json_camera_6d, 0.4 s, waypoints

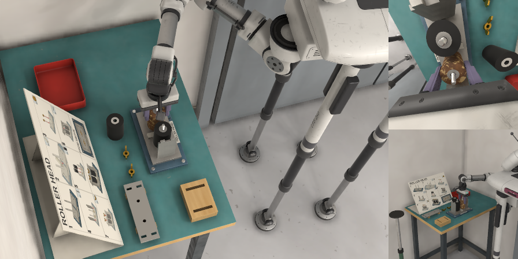R -113 -47 1858, -9 48 87, -94 24 -23, 52. Camera 1701, 9 -48 -87
{"arm": {"position": [-0.113, -0.047, 1.858], "rotation": [0.316, 0.846, -0.429, -0.944, 0.235, -0.232], "gripper": 0.052}}

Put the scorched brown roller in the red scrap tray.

{"arm": {"position": [-0.111, -0.060, 1.834], "rotation": [0.316, 0.846, -0.430, -0.944, 0.235, -0.232], "gripper": 0.042}}
